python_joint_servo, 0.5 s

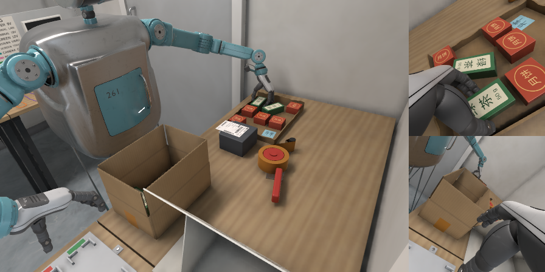R joints 28 70 -11 90 118 -89 -73, 404 -390 204, 1 19 -98, 14 97 19, 96, tips 15 -12 123, 21 106 124, 4 106 125. L joints 12 70 -11 60 94 -62 -26, 376 604 30, -28 -21 -94, -96 -1 29, 54, tips 15 -12 124, 21 -81 125, 4 -81 125. Torso joints 325. Base. Camera 842 -489 645, -50 65 -57, 82 57 -6
right.servo_j([0.485, 1.222, -0.196, 1.573, 2.054, -1.556, -1.274])
right.gripper.move(0.096)
right.move_thumb(0.015, -0.012, 0.123)
right.move_index(0.021, 0.106, 0.124)
right.move_middle(0.004, 0.106, 0.125)
left.servo_j([0.207, 1.215, -0.198, 1.049, 1.646, -1.078, -0.453])
left.gripper.move(0.054)
left.move_thumb(0.015, -0.012, 0.124)
left.move_index(0.021, -0.081, 0.125)
left.move_middle(0.004, -0.081, 0.125)
torso.move(0.325)
base.move(0.000, 0.000, 0.000)

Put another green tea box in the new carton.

right.move_thumb(0.015, -0.013, 0.123)
left.servo_j([0.206, 1.216, -0.198, 1.051, 1.646, -1.078, -0.452])
left.gripper.move(0.032)
left.move_thumb(0.015, -0.019, 0.124)
left.move_index(0.021, -0.074, 0.125)
left.move_middle(0.004, -0.077, 0.125)
